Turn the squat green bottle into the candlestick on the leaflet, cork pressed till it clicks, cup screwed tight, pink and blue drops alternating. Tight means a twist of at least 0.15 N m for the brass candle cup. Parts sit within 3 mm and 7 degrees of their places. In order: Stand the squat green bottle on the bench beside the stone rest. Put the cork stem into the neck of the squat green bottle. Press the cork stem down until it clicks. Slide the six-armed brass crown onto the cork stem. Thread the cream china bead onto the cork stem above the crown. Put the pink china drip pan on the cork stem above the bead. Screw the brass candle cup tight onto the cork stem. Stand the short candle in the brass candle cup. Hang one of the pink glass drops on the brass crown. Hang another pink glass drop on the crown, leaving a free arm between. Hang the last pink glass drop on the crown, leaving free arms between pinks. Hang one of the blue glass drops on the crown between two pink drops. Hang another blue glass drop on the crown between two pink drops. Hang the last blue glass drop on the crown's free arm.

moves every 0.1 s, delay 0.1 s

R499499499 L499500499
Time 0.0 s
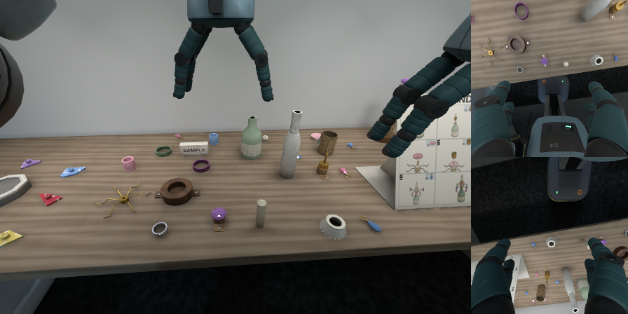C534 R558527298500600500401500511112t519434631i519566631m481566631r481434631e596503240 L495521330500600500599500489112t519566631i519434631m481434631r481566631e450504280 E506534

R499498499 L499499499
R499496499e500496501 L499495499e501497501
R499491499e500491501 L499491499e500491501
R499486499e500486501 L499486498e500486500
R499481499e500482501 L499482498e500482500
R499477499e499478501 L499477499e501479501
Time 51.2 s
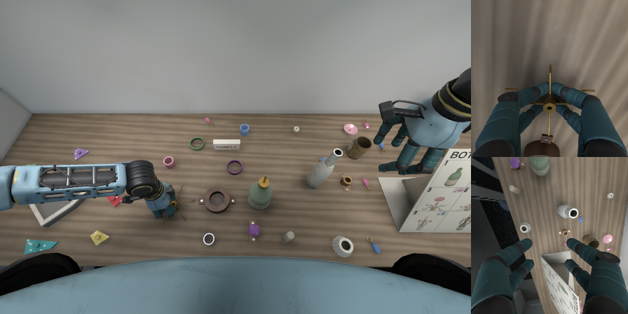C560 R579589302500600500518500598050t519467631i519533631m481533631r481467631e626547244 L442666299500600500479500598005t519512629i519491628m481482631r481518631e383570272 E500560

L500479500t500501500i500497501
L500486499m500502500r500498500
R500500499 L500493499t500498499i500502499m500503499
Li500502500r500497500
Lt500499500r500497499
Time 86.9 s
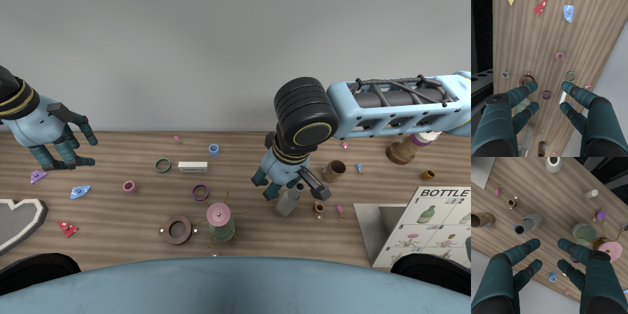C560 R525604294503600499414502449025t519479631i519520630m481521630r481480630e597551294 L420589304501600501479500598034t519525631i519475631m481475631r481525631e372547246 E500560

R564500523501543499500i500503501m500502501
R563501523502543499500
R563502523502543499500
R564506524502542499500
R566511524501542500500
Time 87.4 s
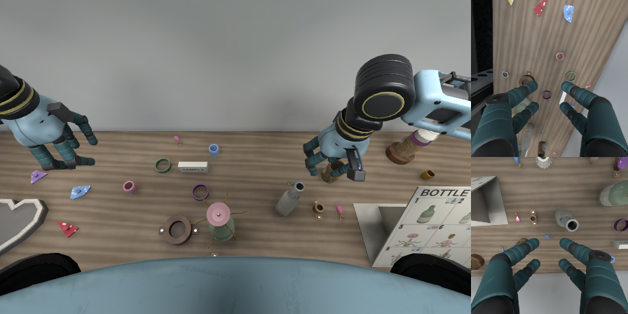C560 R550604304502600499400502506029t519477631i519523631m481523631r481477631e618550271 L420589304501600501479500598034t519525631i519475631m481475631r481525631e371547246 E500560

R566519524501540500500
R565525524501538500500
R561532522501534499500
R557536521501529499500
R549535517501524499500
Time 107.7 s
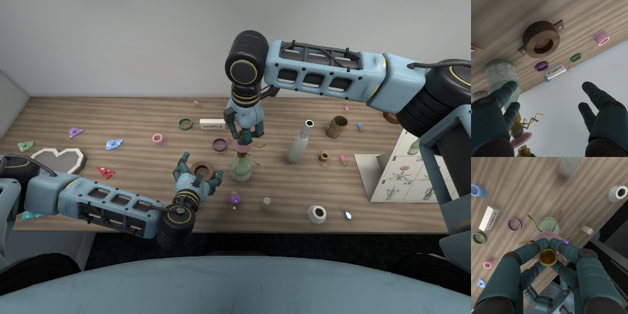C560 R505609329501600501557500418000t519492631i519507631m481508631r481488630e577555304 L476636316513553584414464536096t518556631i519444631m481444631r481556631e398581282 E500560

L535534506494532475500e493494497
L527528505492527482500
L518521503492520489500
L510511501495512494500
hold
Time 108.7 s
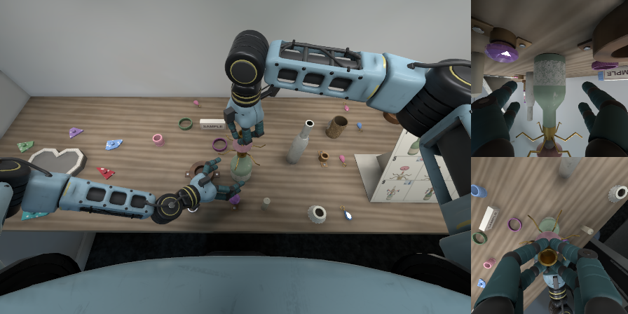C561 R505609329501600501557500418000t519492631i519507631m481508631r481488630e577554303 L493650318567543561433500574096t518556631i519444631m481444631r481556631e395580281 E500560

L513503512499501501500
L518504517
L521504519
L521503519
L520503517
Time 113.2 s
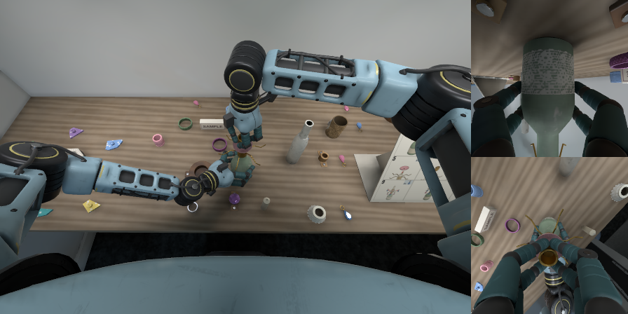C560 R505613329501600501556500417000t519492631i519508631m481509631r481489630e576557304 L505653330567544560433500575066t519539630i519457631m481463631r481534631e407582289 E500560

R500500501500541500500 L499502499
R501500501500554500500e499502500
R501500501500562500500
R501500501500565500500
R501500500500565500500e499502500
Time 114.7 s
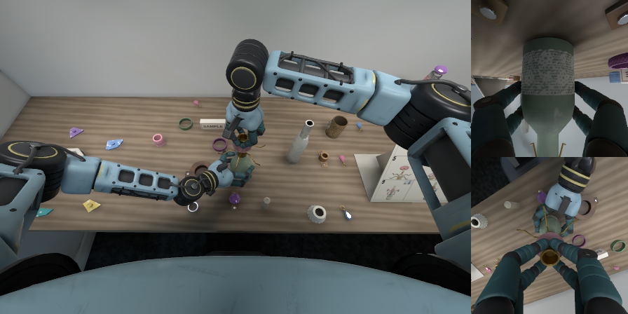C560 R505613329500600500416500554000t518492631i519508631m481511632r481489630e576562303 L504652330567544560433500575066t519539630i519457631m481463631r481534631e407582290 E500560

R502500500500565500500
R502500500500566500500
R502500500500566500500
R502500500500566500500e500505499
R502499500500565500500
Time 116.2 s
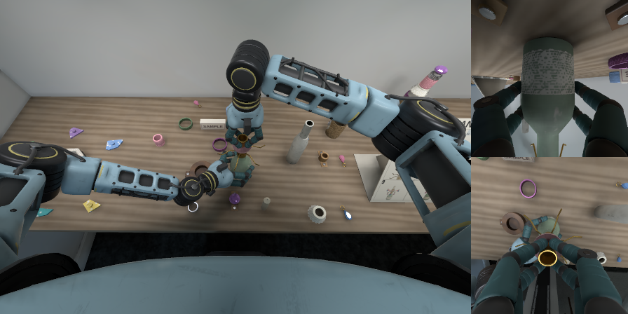C560 R505613329500600500600500506001t518490632i519507631m481509631r481487631e575570301 L504653330567544560433500575066t519539630i519457631m481463631r481534631e407582289 E500560

Li501554480m501550478r501454479
Rt500502499r500501500 Li501554480m501550478r501454479
R500500499t500499499i500503500m500501500r500499500 Li501554479m501550478r501454479
R499500499t500494499i500509500m500507500r500496500 Li501554479m501550478r501454479
R498500498t500490500i500512500m500510500r500493500 Li501554479m501550478r501454479
R498500498500498500500m500510500 Li501554480m501550478r501454479
R498500498500488500500i500507500 Li501554480m501550478r501454479
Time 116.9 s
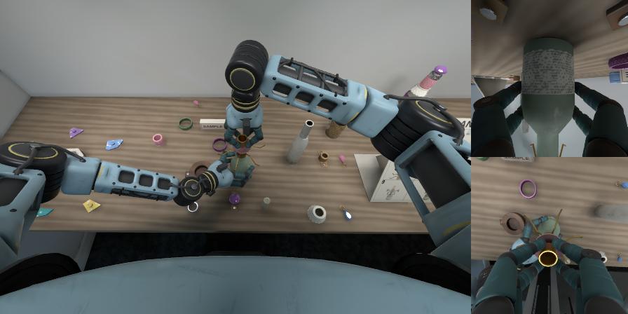C560 R504614329500600500600500506012t518485631i519513631m481514631r481484631e575570301 L504653330567544560433500575066t518539630i519457631m481463631r481534631e407582289 E500560

R499500499500476500500m500503500 Li501554480m501550478r501454479
R500500499500460500500 Li501554479m501550478r501454479
R500500499500447500500 Li501554479m501550478r501454479
R501499499500439500500e503491502 Li501554479m501550478r501454479
R500499499500436500500 Li501554479m501550478r501454479
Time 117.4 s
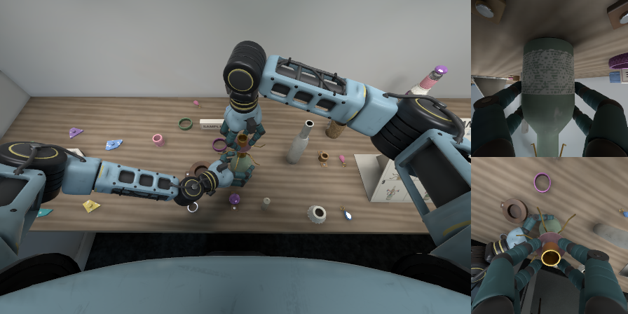C560 R504614329500600500588500548024t518480631i519520631m481520631r481480631e574569301 L504653330567544560433500575066t518539630i519457631m481463631r481534631e407582289 E500560

R500499499500435500500
R500500499500435500500
R500500499500435500500e503492501
R501500499500436500500
R501499499500436500500
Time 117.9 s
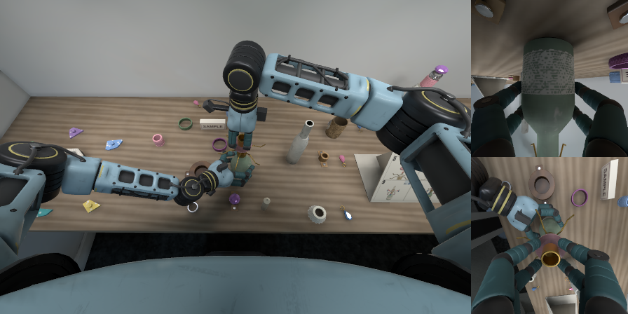C561 R503614329500600500517500599024t518480631i519520631m481520631r481480631e575565302 L504653330567544560433500575066t518539630i519457631m481463631r481534631e407582289 E500560

R500499499500436500500
R500499499500435500500
R500499499500435500500e499492502
R501500499500435500500
R501500499500436500500
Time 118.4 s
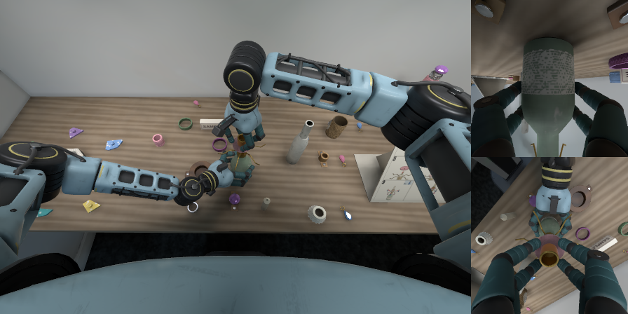C561 R504614329500600500426500567024t518480631i519520631m481520631r481480631e575562303 L504653330567544560433500575066t518539630i519457631m481463631r481534631e407582289 E500560

R501499499500436500500
R500499499500436500500
R500500499500435500500
R500500499500435499500e500493501
R500500499500435499500
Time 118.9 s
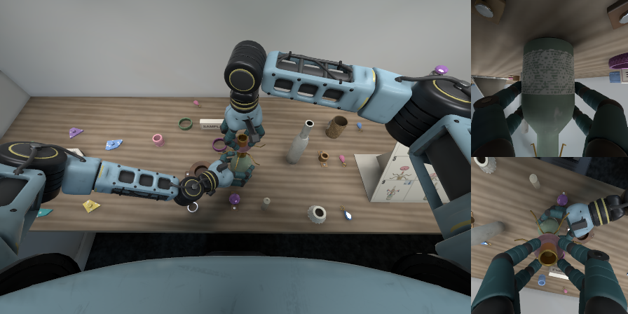C561 R504614329500600500407500463024t518480631i519520631m481520631r481480631e576560303 L504653330567544560433500575066t518539630i519457631m481463631r481534631e407582289 E500560

R500499499500436500500
R500500499500436500500
R501499499500436500500
R501499499500435500500e499495501
R500499499500435500500
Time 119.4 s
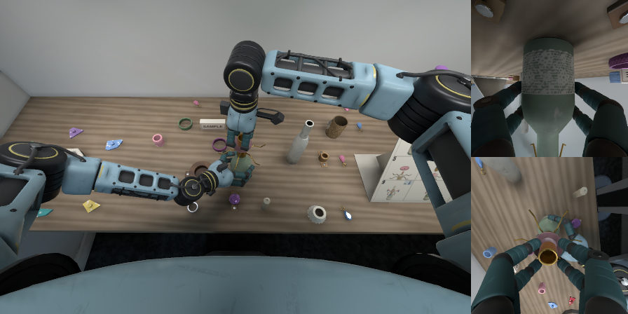C561 R504614329500600500481500402024t518480631i519520631m481520631r481480631e576558303 L504653330567544560433500575066t518539630i519457631m481463631r481534631e407582289 E500560

R500500499500435500500
R500500499500437500500
R500500499501447500500
R500499499501459500500e501496500
R501499499500476500500
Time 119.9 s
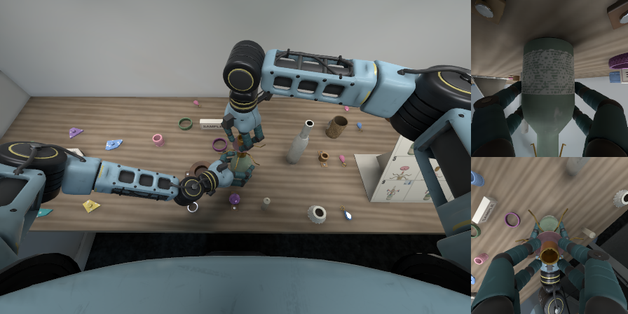C561 R504614329500600500571500429024t518480631i519520631m481520631r481480631e575557303 L504653330567544560433500575066t518539630i519457631m481463631r481534631e407582289 E500560

R501499499
hold
Rt500506500i500495500m500495500r500504500
hold
Rt500506500i500495500m500495500r500504500
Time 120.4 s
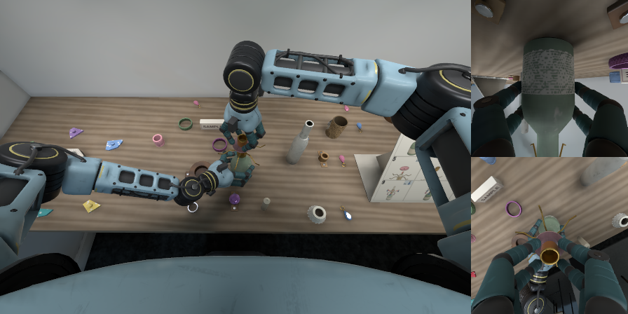C561 R504614329500600500584499446023t518481631i519520631m481519631r481480631e576556303 L504653330567544560433500575066t518539630i519457631m481463631r481534631e407582289 E500560

Rt500506500i500495500m500495500r500504500
Rt500505500i500495500m500495500r500504500
Rt500501500i500495500m500495500r500504501
Ri500495500r500504500
Rt500503499i500497499m500498499r500501500
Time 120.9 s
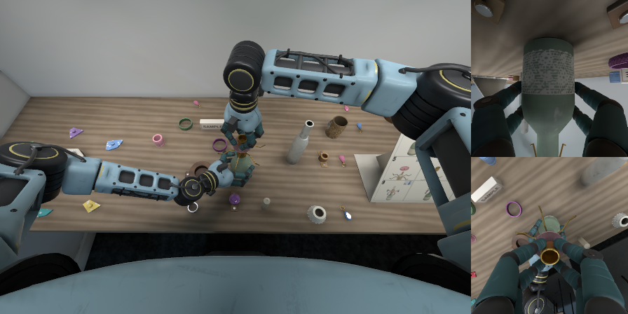C561 R504614329500600500584499445009t518488632i519513631m481512631r481486631e576556303 L504653330567544560433500575066t518539630i519457631m481463631r481534631e407582289 E500560

Rt500507497i500493497m500494497r500505497
Rt500507498i500494497m500495498r500504498
hold
Rt500505499i500494498m500495498r500503499
Rt500505498i500493497m500494497r500504498
Ri500492497m500493497r500505498
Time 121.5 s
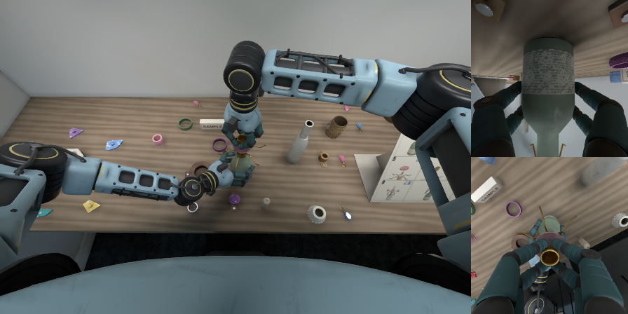C561 R504614329500600500584499445002t519491631i519510630m481508630r481491629e575556303 L504653330567544560433500575066t518539630i519457631m481463631r481534631e407582289 E500560

R499500499500502500500t500506498
R499499499500511500500
R500499499500523500500
R500499499501540500500
R500500499501554500500t499503499i500494498m500495499r500502500e500501500
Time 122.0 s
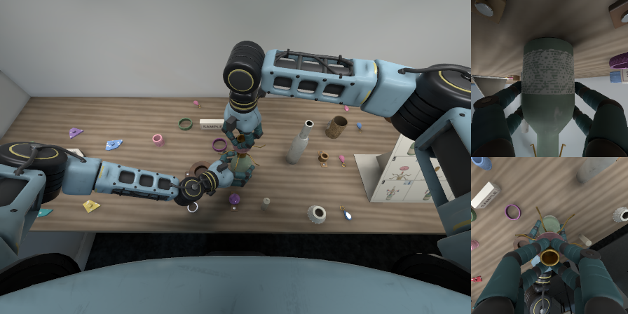C561 R504614329500600500576499435000t519493631i519509630m481508630r481492629e575556303 L504653330567544560433500575066t518539630i519457631m481463631r481534631e407582289 E500560

R499500498500562500500i500495498m500496499r500501500
R499499498500565501500i500496499m500497499
R499500499500566500500t500502499i500497499r500501500
R500500499500566500500i500498499m500498499r500499500
R500500499500565500500t500501499m500499499e498504500
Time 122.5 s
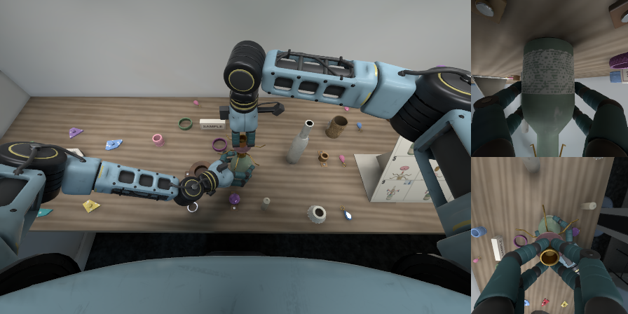C560 R504614329500600500495500400001t519492631i519509631m481508630r481492630e576558303 L504652330567544560433500575066t518539630i519457631m481463631r481534631e407582289 E500560

R500500499500565500500t499502499r500499500
R500500499500565500500i500499500m500499500
R499499499500566500500t499505498i500495498m500496498r500503499e498503500
R499499499500566500500t500508497i500491496m500491496r500508497
R499499499500565501500i500490496
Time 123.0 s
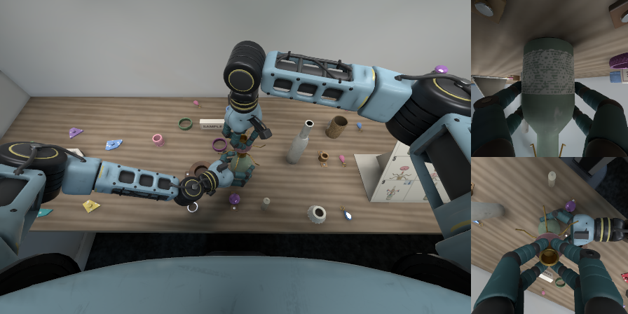C561 R504614329500600500412500452001t519491631i519509630m481508630r481491630e575560303 L504653330567544560433500575066t518539630i519457631m481463631r481534631e407582289 E500560

R500499499500565501500i500492497m500492497r500507498
R500499499500565500500t499505498i500494498m500494498r500504499e501504499
R500499499500566500500t499504499i500496499m500497499r500502499
R499499499500566500500t499503499i500498499m500498499r500501499
R499499498500565500500t500502499m500499500r500500499
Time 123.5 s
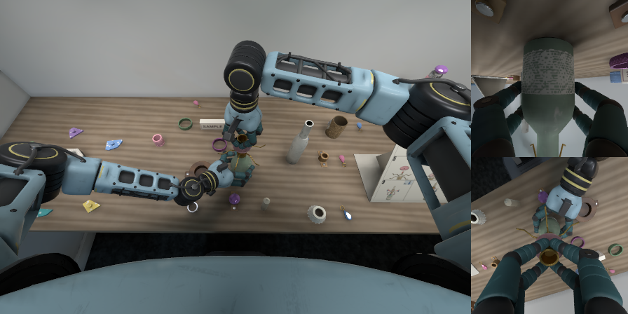C561 R504614329500600500413500550000t519493631i519508630m481507630r481492630e575562303 L504653330567544560433500575066t518539630i519457631m481463631r481534631e407582289 E500560

R499500498500565500500i500499499r500499500e499505499
R500500499500565500500i500499500m500499500
R500500499500566500500m500499500r500499501
R500500499500566500500t499501500i500499500
R499499499500565500500i500499500r500499501e499506499
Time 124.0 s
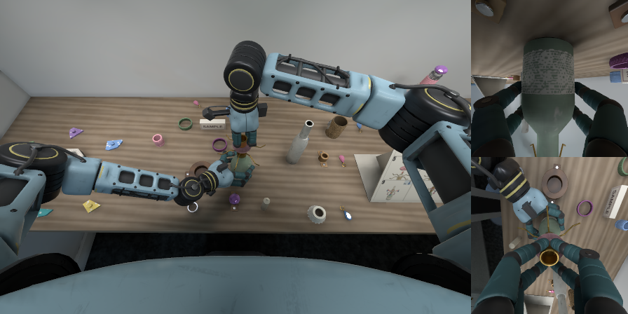C560 R504614329500600500497500600001t519492631i519509631m481508631r481490630e575565302 L504653330567544560433500575066t518539630i519457631m481463631r481534631e407582289 E500560

R499500499501565500500m500499500
R499500498501565500500i500500499
R499500498500565500500m500499499
R499500499500564500500e498507498
R499500499500554500500
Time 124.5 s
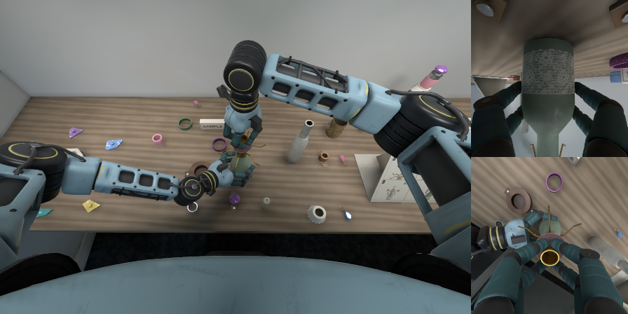C560 R504613329500600500577500563001t519492631i519509631m481509631r481489631e574568301 L504652330567544560433500575066t518539630i519457631m481463631r481534631e407582289 E500560

R500500499500542500500
R500500499500525500500
Ri500500501
hold
hold
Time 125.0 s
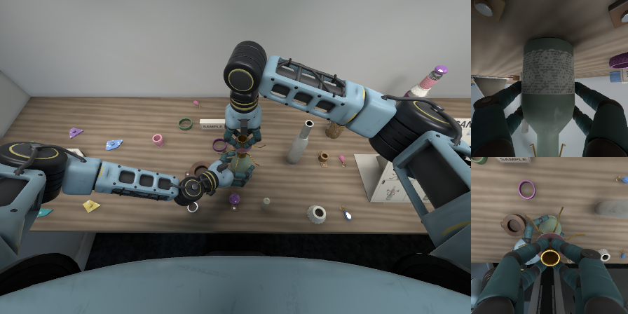C561 R504614329500600500600500500002t519492631i519510630m481510631r481489631e574570301 L504653330567544560433500575066t518539630i519457631m481463631r481534631e407582289 E500560

hold
Rm500499500
R501500499t500501500m500501500
Rt500498500i500502500m500502500r500498500
R501500500500498500500t500495500i500505500m500504500r500495500
R501500499500489500500t500487500i500512500m500511500r500489500
R501500499500476500500t500486500i500513500m500512500r500492501
R500500499501459500500t500492500i500508500m500506500r500495500
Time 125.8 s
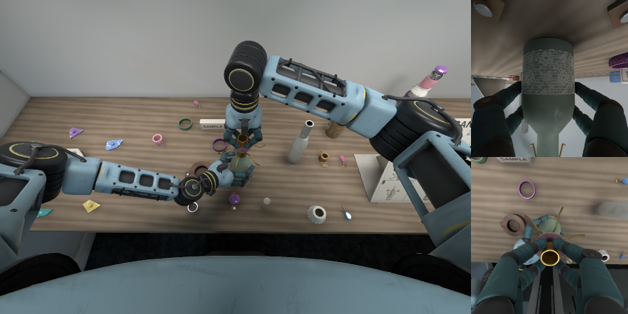C561 R504614329500600500600500502007t519489631i519512631m481513631r481487631e574570301 L504653330567544560433500575066t518539630i519457631m481463631r481534631e407582289 E500560

R500500499501446500500i500502500e501490503
R500499499500438500500t500501500
R501499499500435500500i500498500
R501499499500435500500
R500499499500435500500
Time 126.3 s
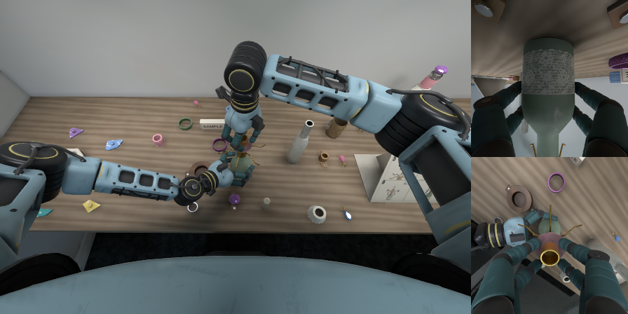C561 R504614329500600500566500575025t519479631i519521631m481521631r481480631e575567302 L504653330567544560433500575066t518539630i519457631m481463631r481534631e407582289 E500560

R500500499500435500500
R500500499500434500500e500492502
R500500500500434500500
R500499500500435500500
R501499499500435500500
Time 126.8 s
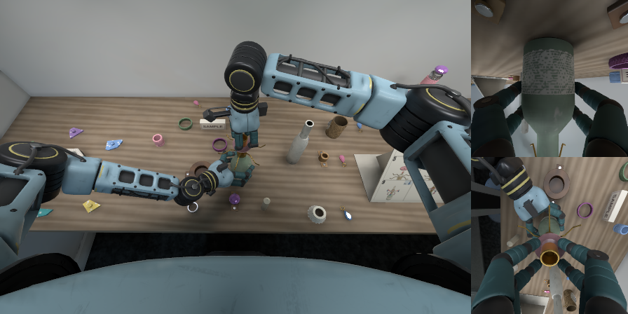C561 R504614329500600500471500596024t519479631i519520631m481521631r481480631e576564302 L504653330567544560433500575066t518539630i519457631m481463631r481534631e407582289 E500560

R501499499500435500500
R501500499500435500500e499492502
R500500499500435500500
R500499499500434500500
R500499499500434500500
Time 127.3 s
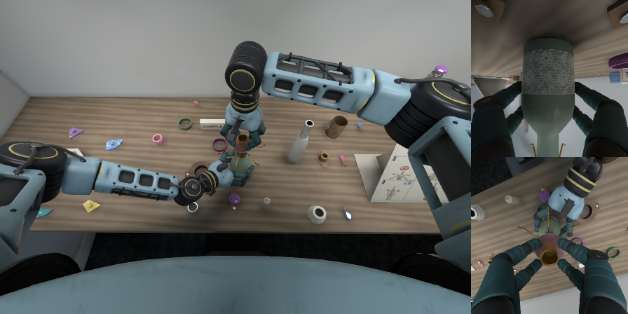C561 R504614329500600500406500535024t519479631i519520631m481521631r481480631e576561303 L504653330567544560433500575066t518539630i519457631m481463631r481534631e407582289 E500560

R500500499500434500500
R500500499500435500500
R500500499500435500500e500493501
R500499499500435500500
R501499499501435499500
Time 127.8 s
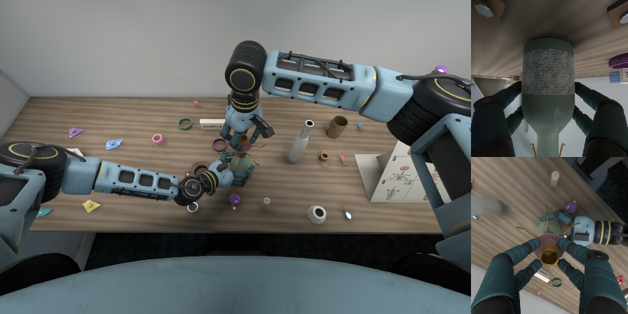C561 R504614329500600499428499431024t519479631i519520631m481521631r481480631e576559303 L504653330567544560433500575066t518539630i519457631m481463631r481534631e407582289 E500560

R500499499501435500500
R500499499500434500500
R500500499500434500500
R500500498500434500500e499494501
R501500498500437500500
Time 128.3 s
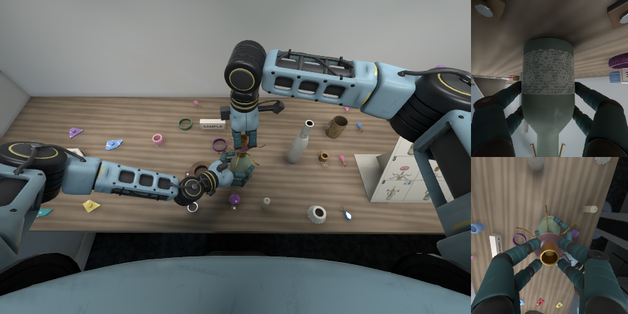C561 R504614329500600500522500402024t519479631i519520631m481521631r481480631e576558303 L504653330567544560433500575066t518539630i519457631m481463631r481534631e407582289 E500560

R501499499500446500500
R501499499501459500500
R500499499501476500500
R500500499500489500500
hold
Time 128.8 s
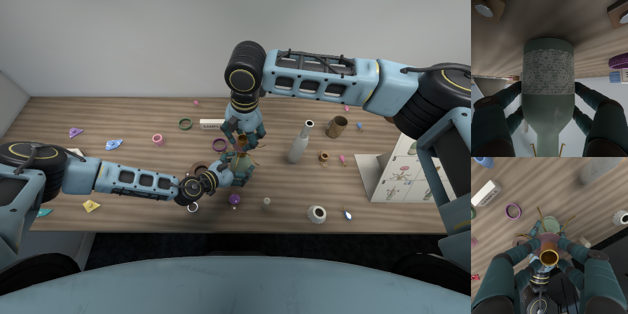C561 R504614329500600500581500442024t519479631i519520631m481521631r481480631e576556303 L504653330567544560433500575066t518539630i519457631m481463631r481534631e407582289 E500560

Rt500506500i500495500m500495500r500504500
hold
R500499499t500506500i500495500m500495500r500504500
Rt500506500i500494500m500495500r500504500
Rt500506500i500495500m500495500r500504500
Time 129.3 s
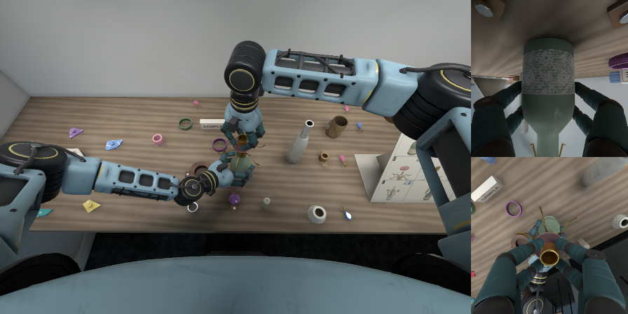C561 R504614329500600500584500446015t519485631i519516631m481516631r481484631e576556303 L504653330567544560433500575066t518539630i519457631m481463631r481534631e407582289 E500560

Ri500495500m500495500r500504500
Rm500496500r500504500
Rt500503499i500497499m500498499r500502499
Rt500505497i500493496m500494497r500505497
hold
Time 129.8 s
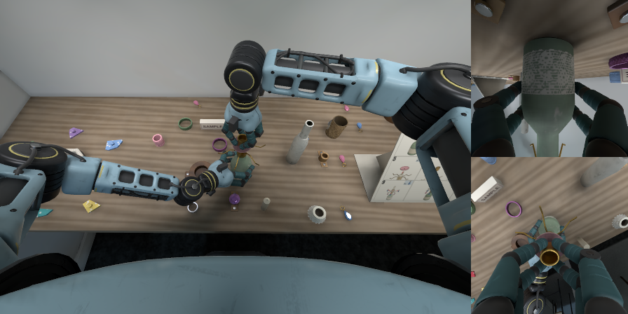C561 R504614329500600500584500446004t519490632i519511631m481511631r481489630e576556303 L504653330567544560433500575066t518539630i519457631m481463631r481534631e407582289 E500560

Rt500506498i500492497m500493497r500506498 Lt500464491
Rt500506498m500493497
Ri500493497r500506498
Ri500493497m500493497r500505498
R500499499500502500500 Li500554478m500551477r500453478
R500499499500511500500
R500499499500524500500
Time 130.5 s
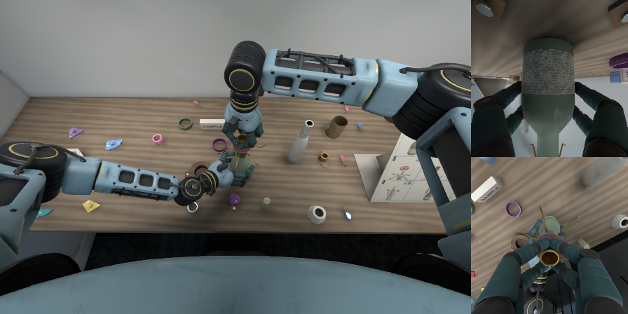C561 R504614329500600500584500446000t519493630i519508630m481509630r481491629e576556303 L504653330567544560433500575066t518539630i519457631m481463631r481534631e407582289 E500560

R500499499501541500500
R500499499501554500500e500501500 Li500553480r500453479
R499499499500562500500
R499499499500565500500t499505498i500493497m500492497r500505498 Lm500550478r500454479
R499499500500565500500i500492497m500491497r500506498
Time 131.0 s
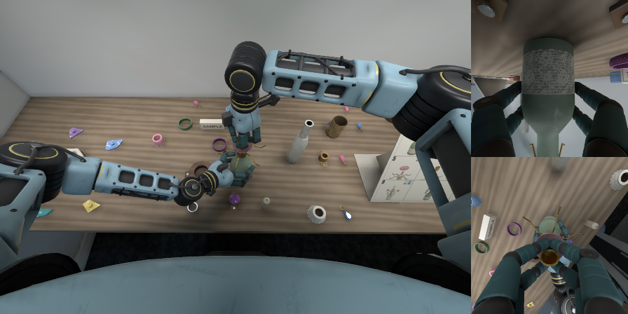C560 R504614329500600500536500407000t519494630i519507630m481509630r481492629e576557303 L504653330567544560433500575066t518539630i519457631m481463631r481534631e407582289 E500560

R500499500500565500500r500507498e499502500
R500499500500565500500r500506498
R500499500500566500500t500504498i500494497m500493497r500504498
R499499500500566500500t500501499i500496498m500495498r500502499
R500500500500566500500i500497499m500496499r500501500
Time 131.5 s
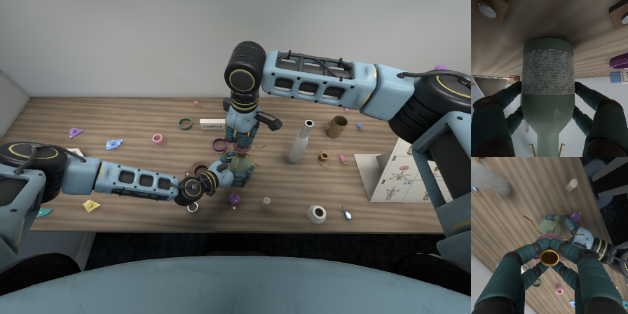C560 R504614329500600500439500421000t519494630i519507630m481509630r481492629e576559303 L504653330567544560433500575066t518539630i519457631m481463631r481534631e407582289 E500560

R500500500500565500500t499502500i500498500m500497499r500499500e499502500
R500499500500565500500t499504499i500496499m500495498r500503499 Lt500465492i500552481m500549479r500455480
R500499500500565500500i500494497m500493497r500504498
R500500500500566500500i500495498m500495498r500503499
R500500500500566500500t499503499i500497499m500496499r500502500 Lt500465491i500553479m500550478r500454479
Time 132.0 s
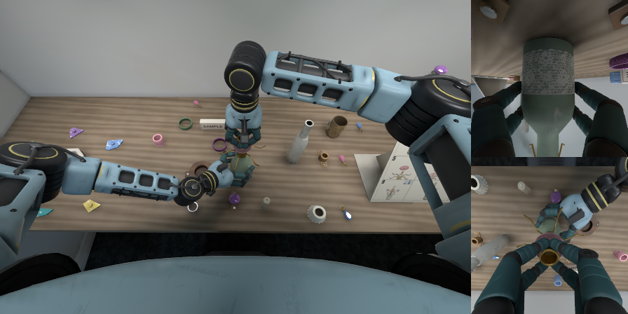C560 R504614329500600500401500510000t519493631i519507630m481509631r481491630e576561303 L504653330567544560433500575066t519539631i519457631m481463631r481534631e407582289 E500560

R501499500500565500500t499502499i500499499m500498499r500501500
R501499500501565500500i500499500r500500501e500504499
R501500500501565500500t500501500i500499500m500499500
R500500500500566500500r500499500 Li500552480
R501500500500566500500i500499500e500505499
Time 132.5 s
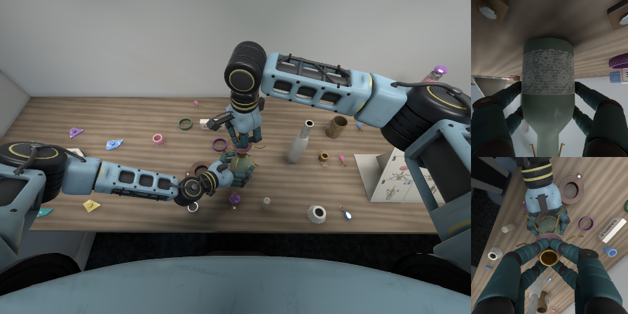C560 R504614329500600500448500585000t519493631i519508630m481510631r481491631e576563303 L504653330567544560433500575066t519539630i519457631m481463631r481534631e407582289 E500560

R501500500500565500500i500501500 Lt500465492i500552481m500549479r500455480
R501500500501565500500
R501500500500565500500m500500499
R501500499500566500500e500507498
R500500499500566500500
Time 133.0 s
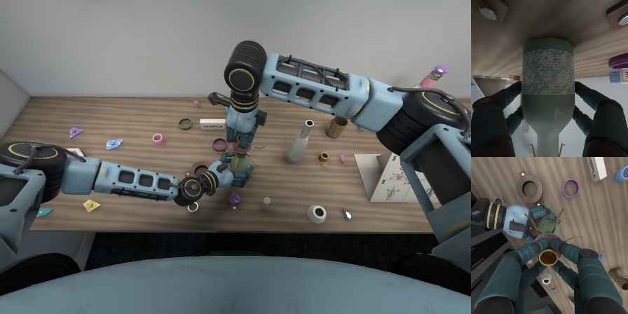C560 R504614329500600500554500584000t519492631i519508631m481509631r481489631e575566302 L504653330567544560433500575066t519539631i519457631m481463631r481534631e407582289 E500560

R500500500501564500500
R500500500501554500500
R500500500500541500500
R500500500500524500500m500499500
R500500500500511500500r500499500
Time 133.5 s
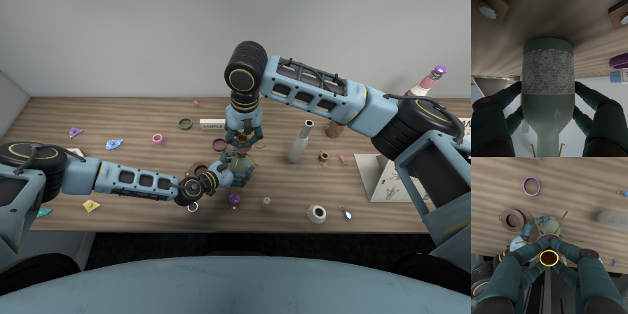C560 R504614329500600500599500516000t519493631i519509631m481510630r481490630e574570301 L504653330567544560433500575066t519539631i519457631m481463631r481534631e407582289 E500560

hold
hold
hold
R500500499t499499500i500501500m500501500
Rt499494500i500505500m500504500r500495501
R499500498t499489500i500509500m500508500r500492501
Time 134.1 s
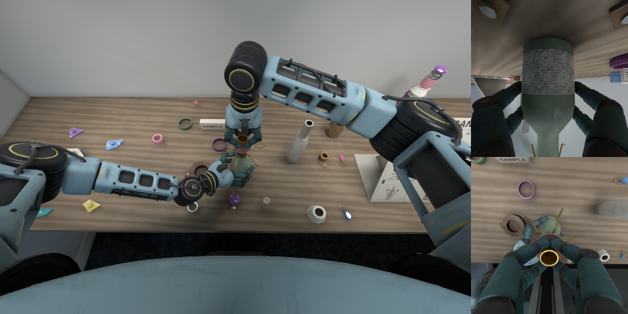C560 R504614329500600500600500501000t519492631i519509631m481511631r481490630e574570301 L504653330567544560434500575066t519539631i519457631m481463631r481534631e407582289 E500560

R499500498500498500500t500488500i500510500m500509500r500491501
R499500498500489500500r500493500e501496501
R500500499500476500500t500496500r500496500
R500500499500459500500
R500500499500446500500
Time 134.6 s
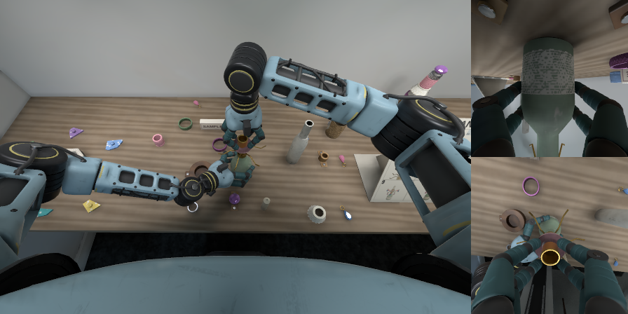C560 R504614329500600500599500513023t519480631i519519631m481519631r481480631e574569301 L505653330567544560433500575066t519539631i519457631m481463631r481534631e407582289 E500560

R500500500500438500500
R500499500500436500500e503490502
R500500499500435500500
R500499499500435500500
R500500499500435500500
